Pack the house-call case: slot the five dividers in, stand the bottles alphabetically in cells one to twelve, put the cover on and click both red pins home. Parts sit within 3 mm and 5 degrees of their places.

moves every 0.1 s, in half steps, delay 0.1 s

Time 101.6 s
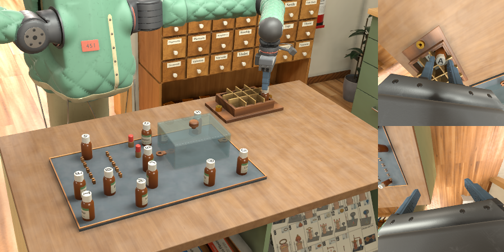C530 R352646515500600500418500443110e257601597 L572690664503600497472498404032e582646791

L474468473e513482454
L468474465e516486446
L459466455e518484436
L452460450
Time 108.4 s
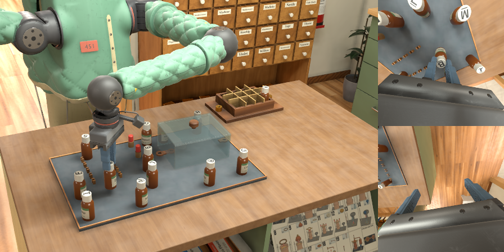C530 R352647514500600500418500443110e257600598 L450688528501600498471498404023e526635631

L527448534
L534438544
L540432552
L549436561e541472536
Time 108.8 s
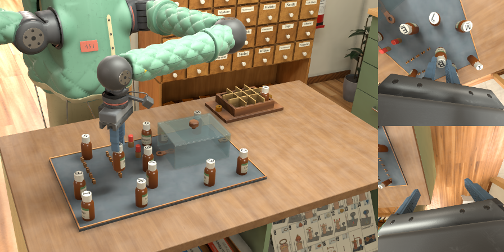C530 R352647514500600500418500443110e257600598 L457676537501600498471498404023e535629638

L557446568
L563456576
L567466579
L567476581502500499500e561496562
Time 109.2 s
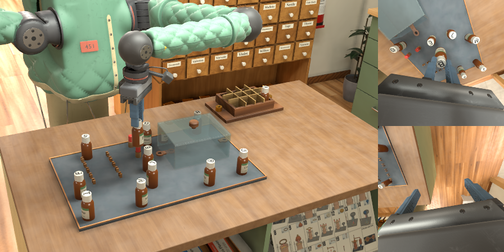C530 R352646515500600500418500443110e257600598 L470666552501600498471498404023e549624651

L568484583e557494564
L571488584
L571492584
L572494585e557510577
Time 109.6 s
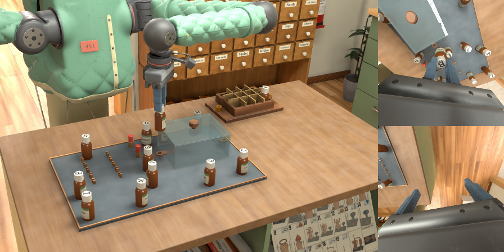C530 R352646515500600500418500443110e256600598 L483664567501600498471499404023e560623664

L572498585e553510579
L572498585e549514581
L572498585e546514582
L571498584e543514586
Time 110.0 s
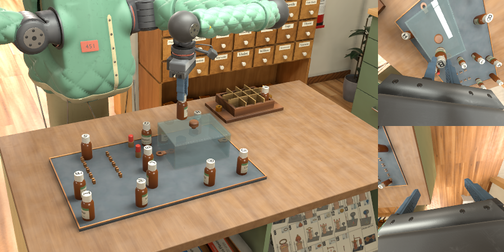C530 R352646515500600500418500443110e256601598 L500664587501600498471499404023e575625688

L571498584e540514588
L572498585e537518591
L571498584e532518591
L570498582e529518593
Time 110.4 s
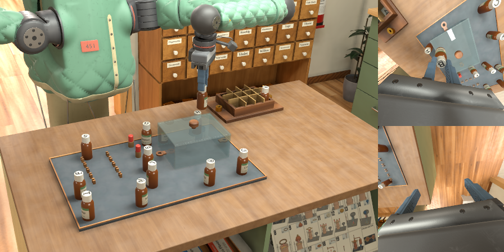C530 R352646515500600500418500443110e256601598 L516664605501600498471499404023e584628710

L571498584e523516595
L570500586e519514600
L568500583
L572500585
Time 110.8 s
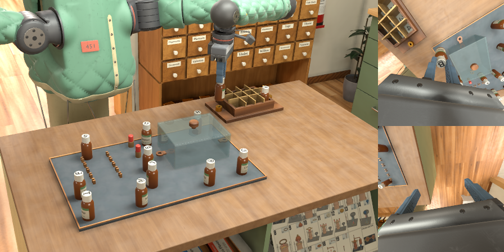C530 R352646515500600500418500443110e256601598 L529665620501600498471499404023e588630728

L572502585
L571506584e503520598
L569510580e498516598
L568518578
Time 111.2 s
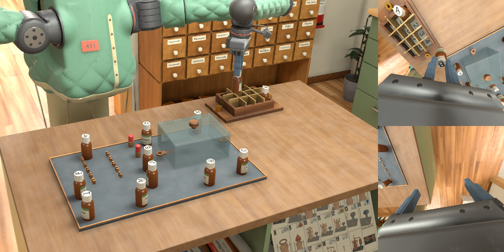C530 R352646515500600500418500443110e256601597 L544666638501600498471499404023e589635751

L563526576
L556528566499500498500
L544526550
L537526545
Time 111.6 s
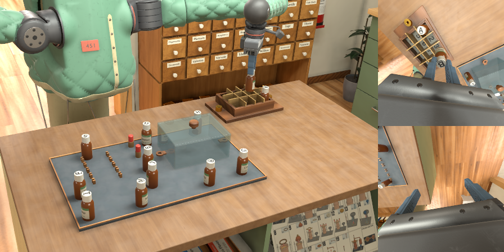C530 R352646515500600500418500443110e257601597 L558673654502600498471498404023e587641775

L531524538
L522522527
L512522516
L506516508
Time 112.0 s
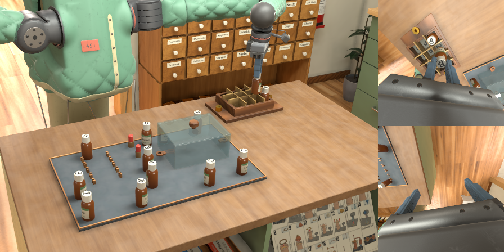C530 R352646515500600500418500443110e257601597 L563678659502600498471498404023e585643782

L502508504
hold
hold
hold
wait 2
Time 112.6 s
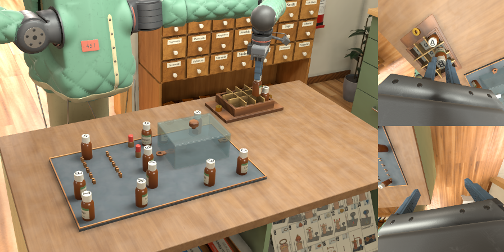C530 R352646515500600500418500443110e257601597 L564680660502600498471499404023e585644784

L498500501
hold
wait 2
L502504504
L503512505
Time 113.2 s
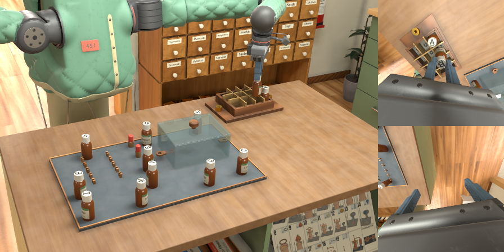C530 R352646515500600500418500443110e257601597 L564680660502600498471499404023e585644784

L502526504
L499536503e501504497
L499544503e501504497
L501542502
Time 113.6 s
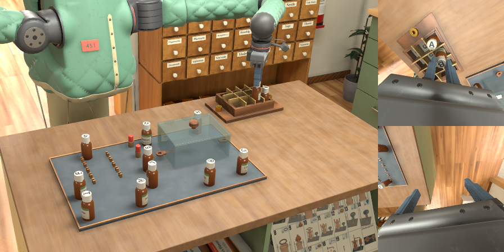C530 R352646515500600500418500443110e257600597 L564688660502600498471499404023e584645785

L501534502
L501520502500500500510
L499508503500500500509
hold
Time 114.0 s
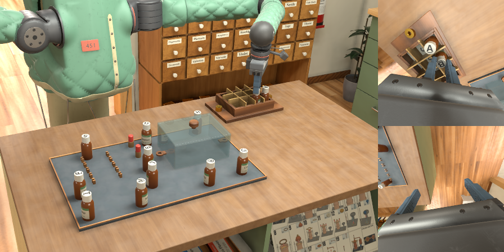C530 R352646515500600500418500443110e257601597 L564694660502600498471499404032e584647785

hold
hold
L501498502
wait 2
L499486503
L498474501
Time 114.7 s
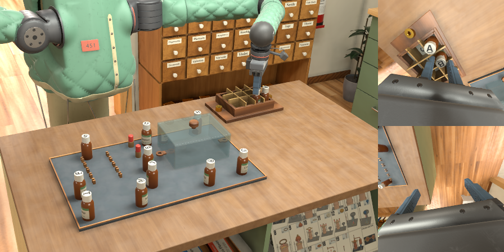C530 R352646515500600500418500443110e257601597 L564694660502600498471499404032e584647785

L498466490
L495464476500500500509
L492468460
L489474450
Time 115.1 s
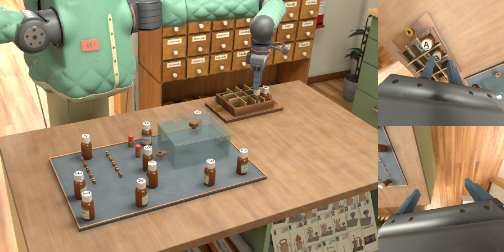C530 R352646515500600500418500443110e257600597 L563687656502600498471499404032e585645782

L487468440
L485460432e515480415
L482468416e514476398
L478482402
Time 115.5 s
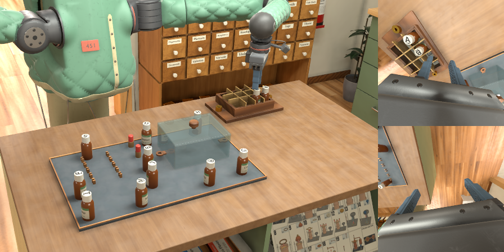C530 R352646515500600500418500443110e257601597 L560679639502600498471499404041e589641761

L478492393
L481496394
L479498395
L478498393e491494378
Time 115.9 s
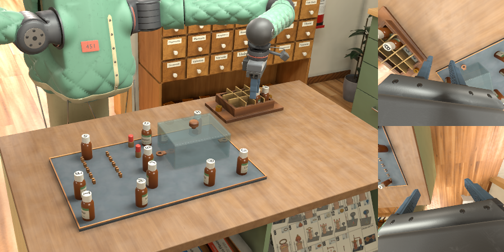C530 R352647514500600500418500443110e257601597 L555679615501600499471499404041e590639736

L480498397e485490385
L479498395498500501500e480494383
L479500395e474500381
L479500395e471498388
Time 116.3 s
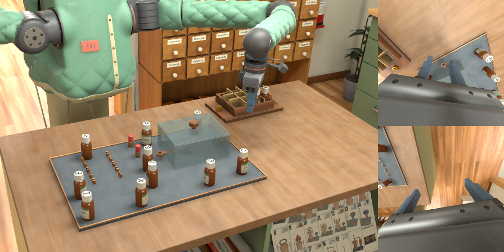C530 R352647514500600500418500443110e256601598 L550679592501600499471499404041e586637713

L479506395
L481510400
L483516413
L486518429
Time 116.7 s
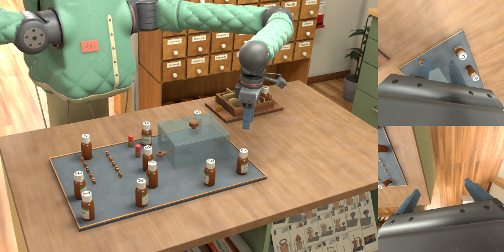C530 R352647514500600500418500443110e256601598 L546682569501600499471499404041e579638692

L490516443
L492514451e471506439
L494514463500500500500
L494514474
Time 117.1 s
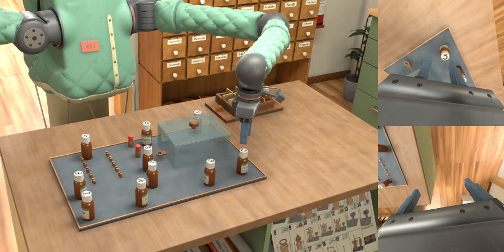C530 R352646515500600500418500443110e256601598 L543686558501600499471500404041e574639681

L499512489
L501506497
L502502504
hold
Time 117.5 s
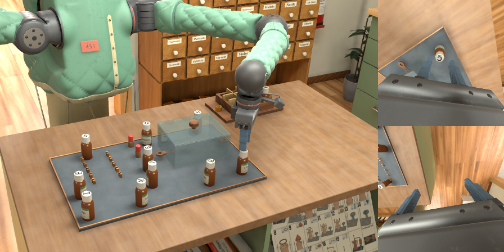C530 R352646515500600500418500443110e256601598 L543688556501600499471499404041e573640680

hold
L499496503
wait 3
L503496505
hold
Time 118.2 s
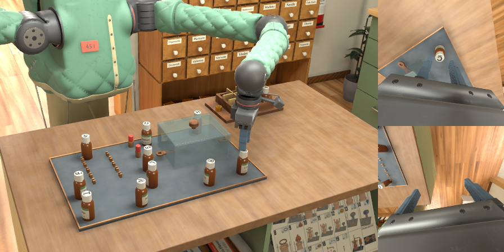C530 R352647514500600500418500443110e256601598 L543688556501600499471499404041e573640680

hold
hold
L500508504
L500518504
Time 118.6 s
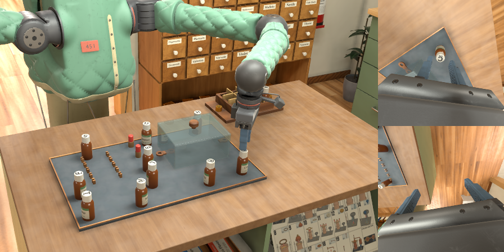C530 R352646515500600500418500443110e256601598 L543688556501600499471499404041e573640680

L503526505
L502530504
L502522504
L499508503
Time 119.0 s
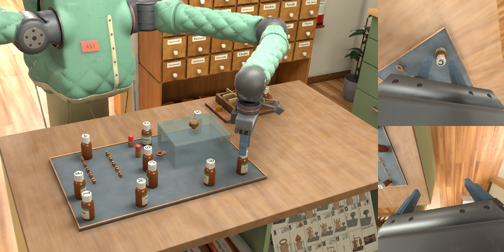C530 R352646514500600500418500443110e256601598 L544694557501600499471499404041e574643681

L499502503
hold
hold
L501496502500500500460
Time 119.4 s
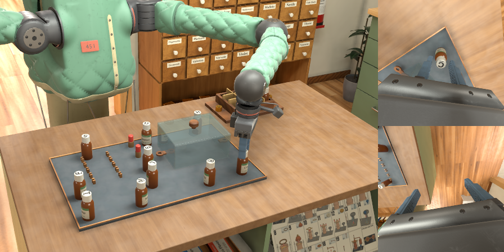C530 R352646515500600500418500443110e256601598 L543695557501600499471499404041e574644681

hold
hold
hold
hold
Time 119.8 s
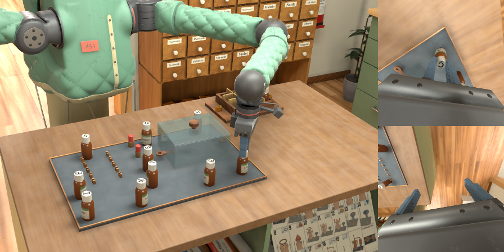C530 R352646514500600500418500443110e256601598 L543695557501600499471499404023e574644681

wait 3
L501486506
L501474511
L502464523e502486504
L504460536e508484516
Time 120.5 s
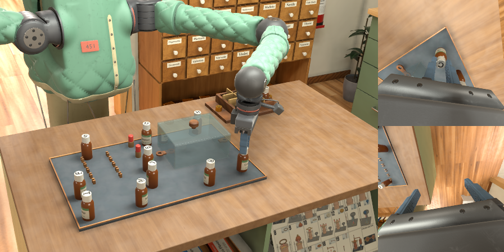C530 R352647514500600500418500443110e256601598 L544691559501600499471499404023e575642682

L505458548e513488527
L507462556e515490537
L509458569e520488546
L511450583e523486558
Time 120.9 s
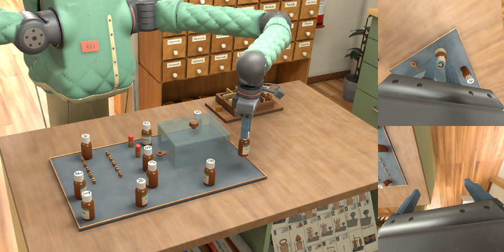C530 R352647515500600500418500443110e256601598 L545683570501600499471499404023e579638693

L511454597e527486576
L511470606
L513476611
L514486613
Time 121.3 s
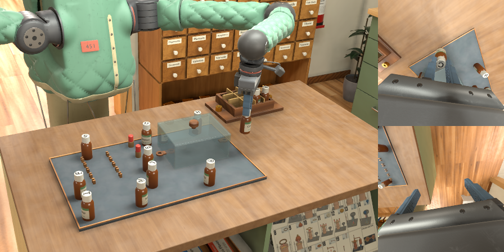C530 R352646515500600500418500443110e256601598 L547676592501600498471499404023e586636713

L514492613e520506593
L512494614e516502599
L513496616500500500500
L513500616
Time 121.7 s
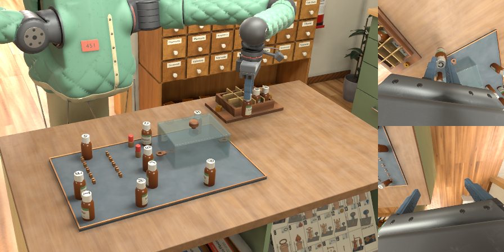C530 R352647515500600500418500443110e256601598 L550675616501600498471499404023e589637736

L514502617
L514504613
L512508600
L511510583e492508577
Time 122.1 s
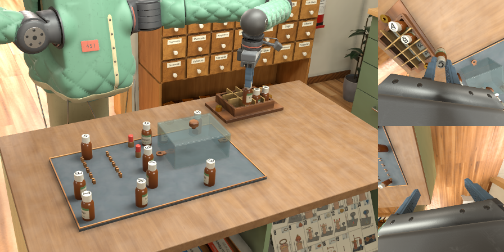C530 R352646515500600500418500443110e256601597 L553676639501600498471499404023e589640759

L509510571
L506508559
L506508550
L506508539
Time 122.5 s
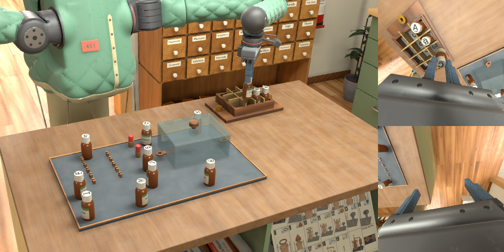C530 R352646515500600500418500443110e257601597 L555679652501600499471499404023e587642774

L502506523
L502504508
L501502502
hold
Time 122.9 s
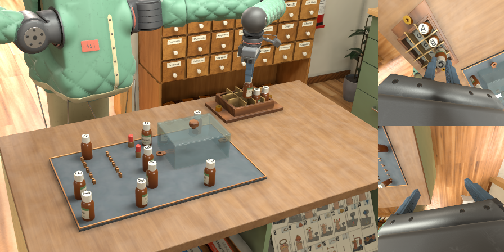C530 R352646515500600500418500443110e257601597 L555680655501600499471499404023e587643777

hold
hold
L500504504
L500512504
L502526504
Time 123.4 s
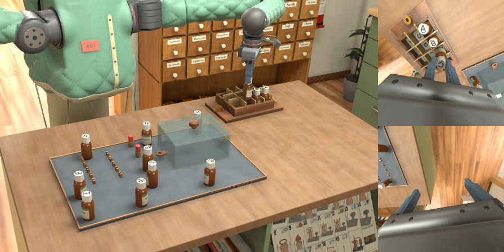C530 R352646515500600500418500443110e257601597 L555681655501600499471499404023e586643777

L502536504
L502546504
L499544503
L499532503
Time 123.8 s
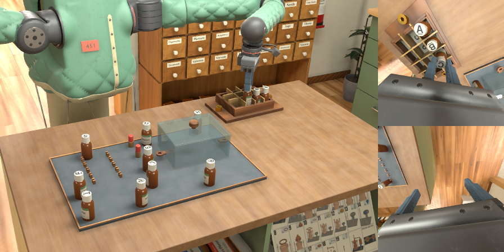C530 R352646515500600500418500443110e257601597 L555690655501600499471499404023e586645778

L499520503499500498510
L501508502499500498508
hold
hold
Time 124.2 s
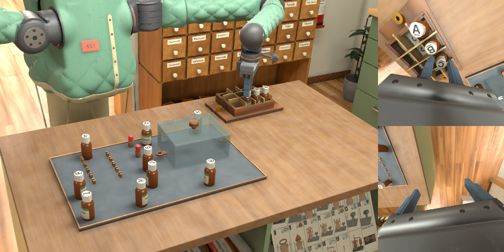C530 R352646515500600500418500443110e257601597 L555694655502600499471499404033e586647778

hold
hold
hold
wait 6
Re508492494 L501488502e502490490
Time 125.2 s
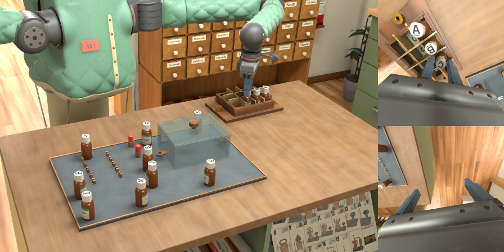C530 R352646515500600500418500443110e257601597 L555694655502600499471499404031e586647778

L498474501
L491464491
L482466482500500500509
L473468471
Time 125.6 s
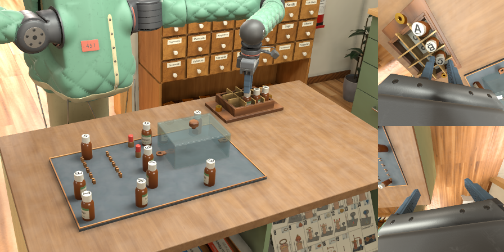C530 R352646515500600500418500443110e257601597 L554689654502600499471499404031e587644775

L466472461
L460468453
L453462447
L443468436e508476401
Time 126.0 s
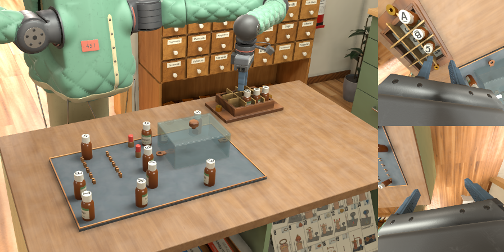C530 R352646514500600500418500443110e257601597 L546682644502600499471499404040e589642760

L435482425e505480385
L432492417e501488376
L430498418499500503500e494494376
L429498416e488488377
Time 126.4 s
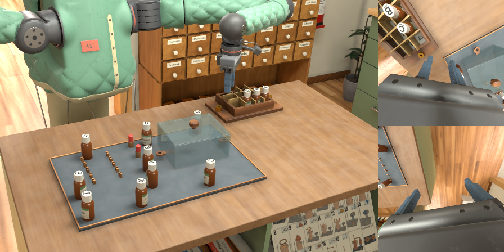C530 R352647514500600500418500443110e257601597 L532679627502600499471500404040e590638736

L430498418
L429496416
L429496416
L430498418e469496384
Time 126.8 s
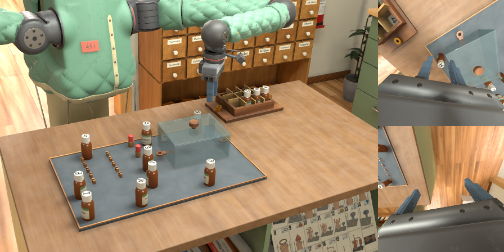C530 R352646514500600500418500443110e257601597 L517679609501600499471499404040e585636711

L430498418e464494387
L429498416e457494387
L429500416e451498388
L429500416e445498389
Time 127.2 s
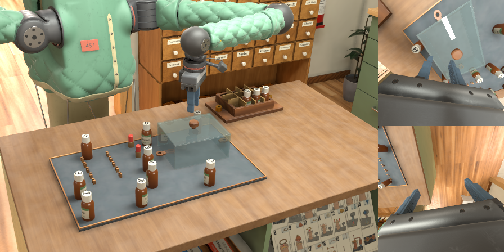C530 R352647514500600500418500443110e256601597 L501679590501600499471499404040e576634688

L430502418e444502396
L430506418e441508400
L434510423e440510407
L444516434e444510420
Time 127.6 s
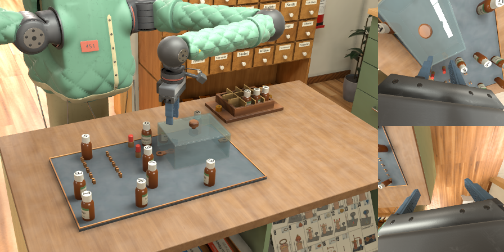C530 R352646514500600500418500443110e256600598 L486681571501600499471500404040e564633667

L454518446
L461516455
L466514461
L477514471
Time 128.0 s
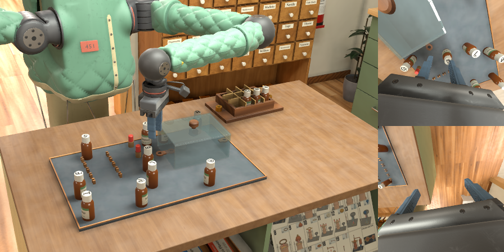C530 R352646514500600500418500443110e256600598 L477685560501600499471499404040e557635658

L482516482501500502500
L492512493
L497506499
L501500502
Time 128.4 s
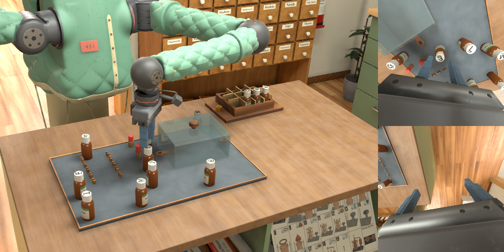C530 R352647514500600500418500443110e256600598 L473688555500600500471500404040e553637653

hold
hold
L502506504
L503518505
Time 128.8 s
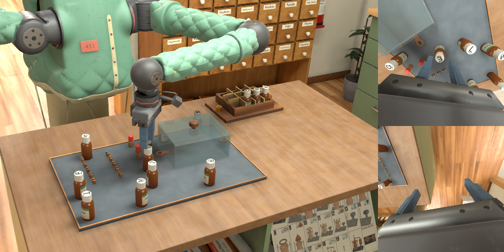C530 R352646515500600500418500443110e256601598 L473689555500600499471500404040e553638653

L503526505e494512492
L500526504e494514492
L500518504
L500512504
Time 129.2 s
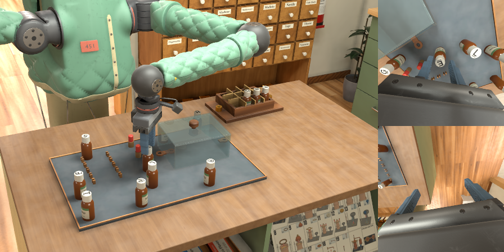C530 R352647514500600500418500443110e256601598 L473695556500600500471500404040e554640653

hold
hold
L501498502500500500460
hold
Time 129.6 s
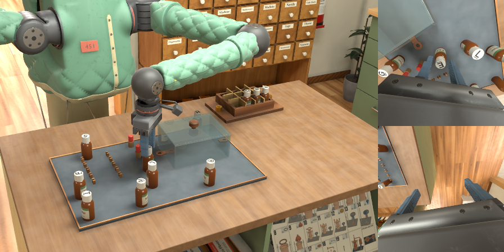C530 R352646515500600500418500443110e256601598 L473696556500600500471500404040e554641654

hold
hold
hold
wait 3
L499486503
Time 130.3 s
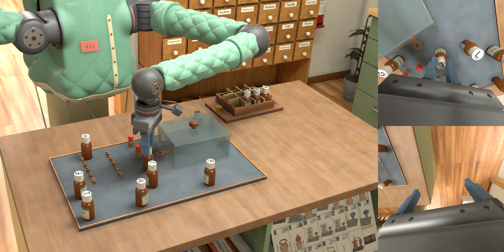C530 R352646514500600500418500443110e256601598 L473696556500600500471500404023e554641653

L500472504
L501458506
L503448507
L510440515
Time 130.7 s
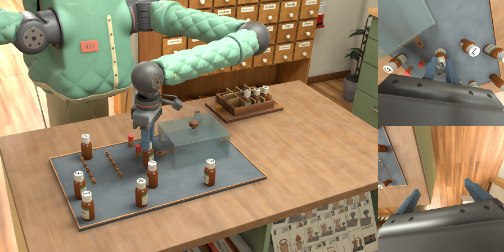C530 R352646514500600500418500443110e256601598 L473689556500600500471500404023e554637654

L516438524e509474514
L524434533e516468524
L531426541
L538430551
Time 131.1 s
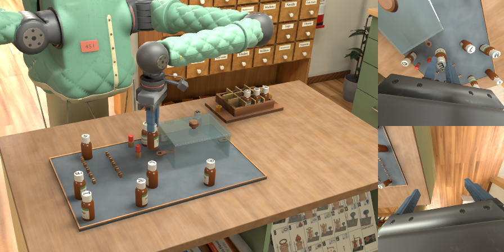C530 R352647514500600500418500443110e256600598 L477677561500600499471499404023e557632658

L544440561
L553454570500500500500e538484557
L559466578
L562478583
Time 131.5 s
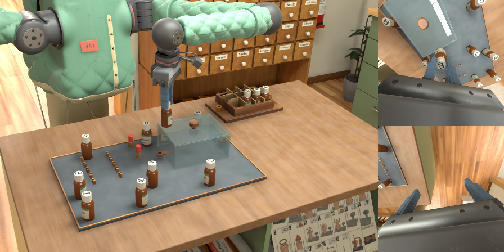C530 R352646515500600500418500443110e256601598 L489665576500600499471499404023e568626674

L565484586
L566490588e545506585
L566494588e542508588
L566496588e539512590
